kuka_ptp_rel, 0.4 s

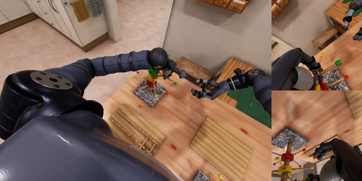R joints 67 17 -81 47 121 -85 109, 563 -1 243, -27 95 -14, -35 -23 -91, 42, tips 15 18 125, 24 76 126, 7 75 125, -9 40 66, -21 39 59. L joints 38 40 -49 120 27 -86 52, 510 150 262, 1 0 -100, -100 8 -1, 4, tips 15 -38 124, 23 -56 126, 6 -57 125, -10 -43 56, -22 -42 51. Torso joints 807. Base. Head 38 59. Camera 105 40 763, 41 32 -86, 61 -79 0

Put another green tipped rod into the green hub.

R: PTP_REL {A1 0.00, A2 -0.16, A3 0.01, A4 -0.38, A5 0.02, A6 -0.13, A7 -0.18}
L: PTP_REL {A1 -0.09, A2 0.11, A3 0.03, A4 -0.19, A5 0.03, A6 0.27, A7 -0.12}
L: GRIP(0.0)
L: SET_thumb({thumb_x 0.9, thumb_y 11.0, thumb_z 3.2})
L: SET_index({index_x 1.0, index_y -4.1, index_z 1.7})
L: SET_middle({middle_x 0.3, middle_y -3.7, middle_z 2.1})
